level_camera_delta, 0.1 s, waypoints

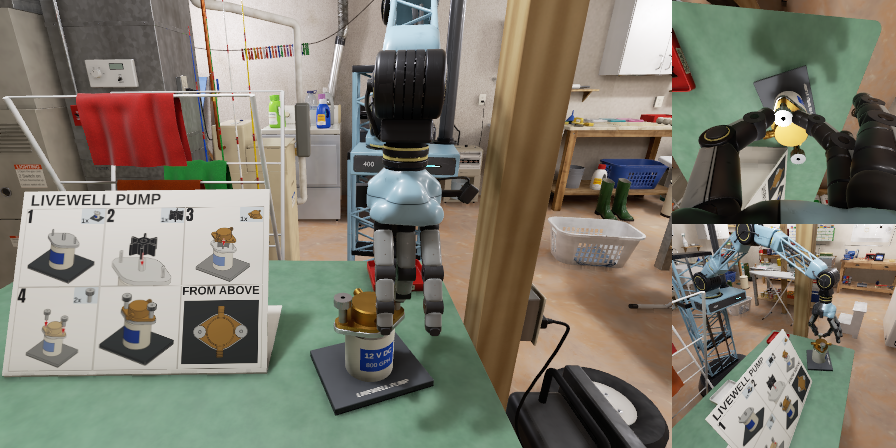R 91 281 489, 0 100 0, -1 0 -100, 21, tips 0 -24 175, 30 98 175, 0 20 178, -30 95 176. Base. Camera 1316, 0 36 93, 100 1 0

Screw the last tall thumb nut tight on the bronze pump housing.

R501499500500545499486t500507497i500499500m500490497r500500500 B500500500
